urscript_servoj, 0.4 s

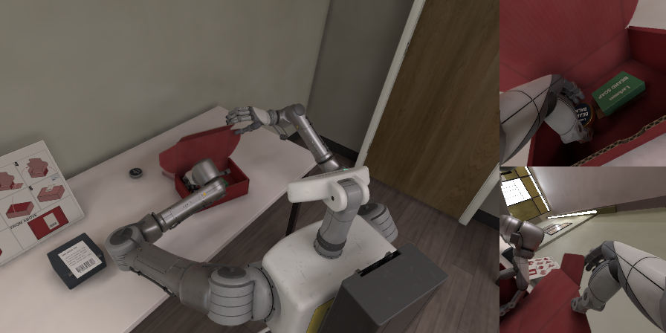R joints 51 40 -7 87 124 -61 -66, 713 -122 1024, 33 82 -47, -18 54 82, 71, tips 12 9 134, 24 98 135, 6 95 135, -11 95 131. L joints 62 38 -59 114 37 -92 80, 655 55 798, 0 -5 -100, -100 -1 0, 66, tips 13 -16 134, 25 -99 135, 7 -97 134, -12 -101 132. Torso joints 535. Base. Camera -258 470 1748, 64 -45 -62, -52 -85 9
servoj([0.8939, 0.6926, -0.1244, 1.5221, 2.1690, -1.0714, -1.1529]) # right
rq_move(80) # right
set_thumb([0.012, 0.009, 0.134]) # right
set_index([0.024, 0.098, 0.135]) # right
set_middle([0.006, 0.095, 0.135]) # right
set_ring([-0.011, 0.095, 0.131]) # right
servoj([1.0759, 0.6574, -1.0354, 1.9903, 0.6511, -1.6030, 1.4029]) # left
rq_move(94) # left
set_thumb([0.013, -0.016, 0.134]) # left
set_index([0.025, -0.099, 0.135]) # left
set_middle([0.007, -0.097, 0.134]) # left
set_ring([-0.012, -0.101, 0.132]) # left
set_torso([0.535])
set_base([0.000, 0.000, 0.0000])

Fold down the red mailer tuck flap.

servoj([0.8166, 0.6846, -0.1024, 1.6236, 2.1069, -1.0494, -1.4016]) # right
rq_move(83) # right
set_thumb([0.011, 0.006, 0.133]) # right
set_index([0.026, 0.089, 0.135]) # right
servoj([1.0606, 0.6555, -1.0485, 1.9861, 0.6386, -1.5906, 1.4032]) # left
rq_move(56) # left
set_thumb([0.010, -0.004, 0.134]) # left
set_index([0.025, -0.100, 0.135]) # left
set_middle([0.007, -0.100, 0.135]) # left
set_torso([0.534])
set_base([0.000, 0.000, 0.0005])
